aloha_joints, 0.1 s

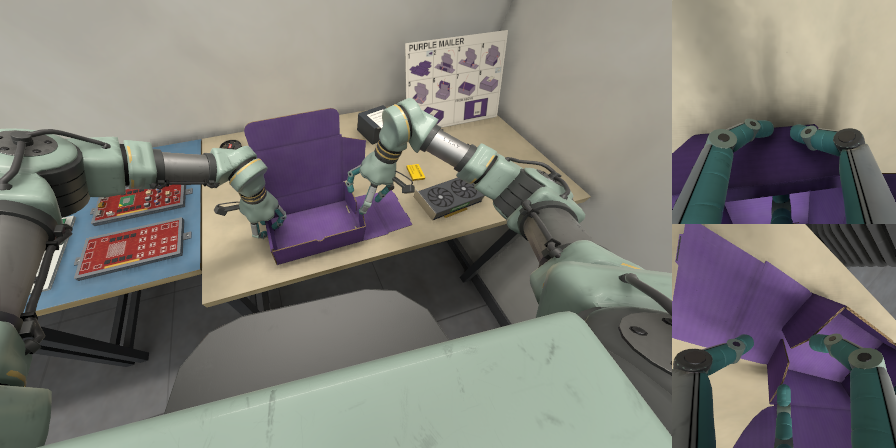R joints 57 38 -57 91 -139 109 94, 526 -194 85, -1 27 -96, -9 96 27, 74, tips 0 -47 147, 38 19 147, -40 23 146. L joints 89 18 -119 87 -115 70 86, 533 86 31, 9 1 -100, 84 54 8, 22, tips 0 17 142, 19 -11 147, -13 -13 144. Torso joints 443. Base. Head -13 55. Camera 95 -16 627, 55 -12 -82, -22 -98 0
[1.545, 0.306, -2.074, 1.519, -2.011, 1.219, 1.502, 0.16, 0.000, 0.017, 0.142, 0.019, -0.011, 0.147, -0.013, -0.013, 0.144, 1.001, 0.671, -1.004, 1.585, -2.421, 1.900, 1.638, 0.52, 0.000, -0.047, 0.147, 0.038, 0.019, 0.147, -0.040, 0.023, 0.146, 0.443, 0.000, 0.000, 0.000, -0.221, 0.964]

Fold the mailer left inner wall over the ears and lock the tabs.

[1.548, 0.312, -2.079, 1.547, -2.051, 1.207, 1.583, 0.15, 0.000, 0.016, 0.142, 0.019, -0.011, 0.147, -0.012, -0.013, 0.144, 0.999, 0.663, -1.018, 1.569, -2.429, 1.902, 1.636, 0.53, 0.000, -0.048, 0.147, 0.039, 0.017, 0.147, -0.043, 0.018, 0.148, 0.443, 0.000, 0.000, 0.000, -0.219, 0.963]
